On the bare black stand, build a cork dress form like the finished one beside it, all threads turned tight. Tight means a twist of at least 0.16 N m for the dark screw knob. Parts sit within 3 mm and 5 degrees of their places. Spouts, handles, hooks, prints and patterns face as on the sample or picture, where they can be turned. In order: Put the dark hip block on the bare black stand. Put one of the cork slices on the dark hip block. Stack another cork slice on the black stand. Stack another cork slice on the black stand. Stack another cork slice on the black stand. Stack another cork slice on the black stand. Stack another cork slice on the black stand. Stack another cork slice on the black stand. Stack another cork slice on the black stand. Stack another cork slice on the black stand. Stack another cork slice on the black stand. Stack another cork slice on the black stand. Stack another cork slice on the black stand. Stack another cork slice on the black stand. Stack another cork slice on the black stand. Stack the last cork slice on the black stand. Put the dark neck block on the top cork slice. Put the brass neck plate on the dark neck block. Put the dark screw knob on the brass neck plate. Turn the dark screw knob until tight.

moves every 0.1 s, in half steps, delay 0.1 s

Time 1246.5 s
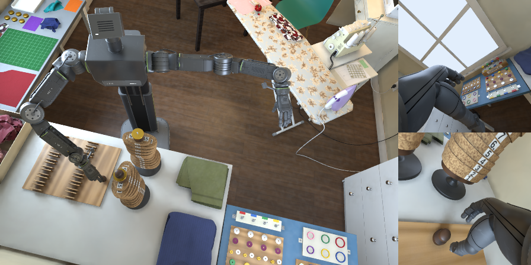C565 R386867347500600500570500429050t512508605i520570605m505571605r491534555l482532550e329768395 L616752394505595470484530594080t513510603i518411604m503410605r489410602l476412586e550741462

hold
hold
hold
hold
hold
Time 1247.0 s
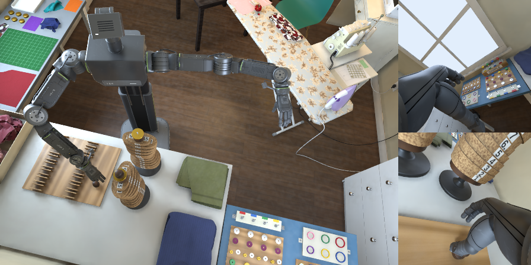C565 R386871348500600500575500434050t512508605i520570605m505571605r491534555l482532550e331770394 L616752395505595470484530594080t513510603i518411604m503410605r489410602l476412586e550741462

R493498496500502500500
R484498488500508500500
R467498472500518500500
R453498457500526500500
R442500447500532500500
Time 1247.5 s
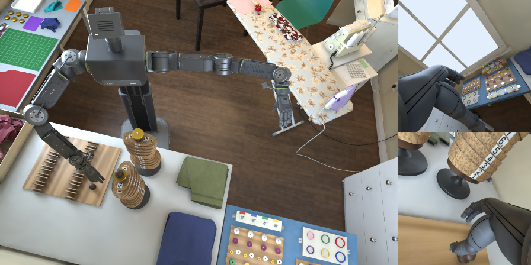C565 R384871345500600500571500430050t512508605i520570605m505571605r491534555l482532550e331770394 L616752395505595470484530594080t513510603i518411604m503410605r489410602l476412586e550741462

R440500446498532501500
R450498454498528501500
R462498467498520501500
R479498483500512500500
hold
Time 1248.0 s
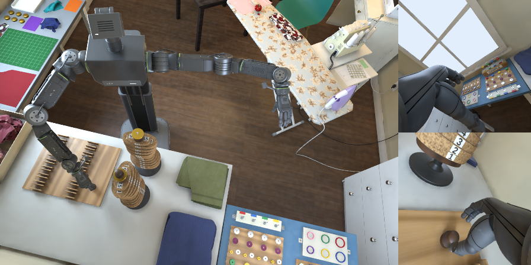C565 R374871336500600500558500418050t512508605i520570605m505571605r491534555l482532550e331770394 L616752395505595470484530594080t513510603i518411604m503410605r489410602l476412586e550741462

hold
hold
hold
R496512501
R496526501
R496548501
